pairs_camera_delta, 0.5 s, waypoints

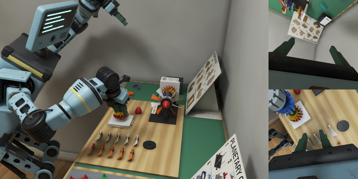R -60 96 1197, 21 68 70, 85 22 -47, 38. L -54 -367 1456, 69 63 35, -11 -39 91, 110. Base. Camera 1503, 2 -92 -39

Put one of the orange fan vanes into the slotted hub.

R: position x=+52 y=+126 z=-90 rotation rx=-4.9 ry=-19.0 rz=-6.5 | L: position x=+0 y=+0 z=+0 | base forward=+0 left=+0 turn_left=+0.0
